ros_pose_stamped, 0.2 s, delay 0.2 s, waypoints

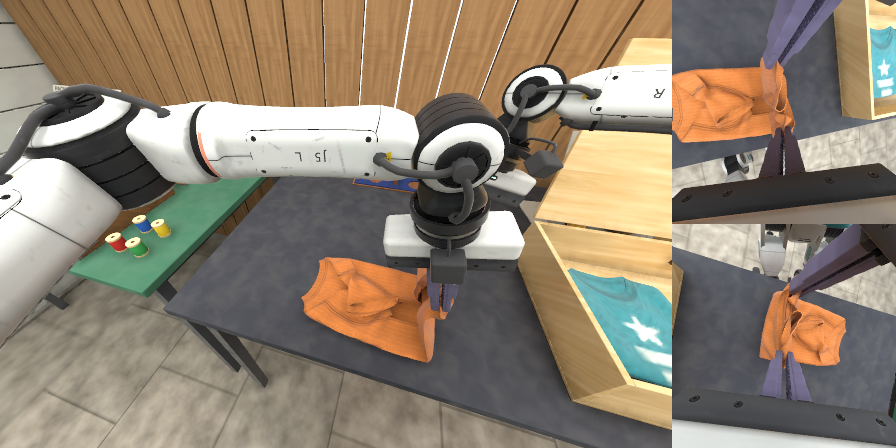R 454 -199 966, -12 25 -96, 22 95 22, 8. L 332 -162 966, 1 -27 -96, -25 -93 26, 4. Base. Head 0 42. Camera 154 0 1287, 74 0 -67, 0 -100 0
right_pose: {position: {x: 0.4542, y: -0.1989, z: 0.9658}, orientation: {x: -0.105, y: -0.985, z: -0.117, w: 0.072}}
right_gripper: {position: 0.0077}
left_pose: {position: {x: 0.3318, y: -0.1617, z: 0.9661}, orientation: {x: 0.983, y: -0.125, z: 0.024, w: 0.134}}
left_gripper: {position: 0.0040}
base: {forward: 0.0000, left: 0.0000, turn_left: 0.000}
head: {pan: -0.001, tilt: 0.734}

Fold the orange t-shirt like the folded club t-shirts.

right_pose: {position: {x: 0.4532, y: -0.2021, z: 0.9658}, orientation: {x: -0.105, y: -0.985, z: -0.117, w: 0.072}}
right_gripper: {position: 0.0080}
left_pose: {position: {x: 0.3310, y: -0.1634, z: 0.9661}, orientation: {x: 0.983, y: -0.120, z: 0.025, w: 0.136}}
left_gripper: {position: 0.0020}
head: {pan: 0.001, tilt: 0.735}
